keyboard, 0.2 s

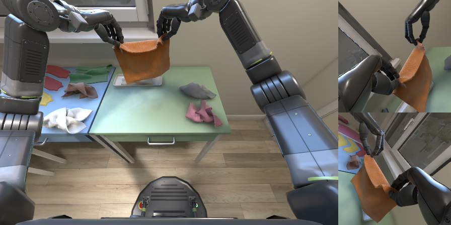R -20 214 520, -37 91 21, -78 -42 47, 2, tips 19 43 122, 20 60 126, 4 60 125, -13 55 122, -28 57 110. L -191 213 475, 22 91 36, -46 42 -78, 0, tips 14 -43 122, 21 -57 125, 4 -57 124, -13 -52 122, -28 -55 109. Base. Head 0 48. Camera 1291, 0 82 58, 100 0 0

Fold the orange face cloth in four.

R> f1 w1 x2 L> w1
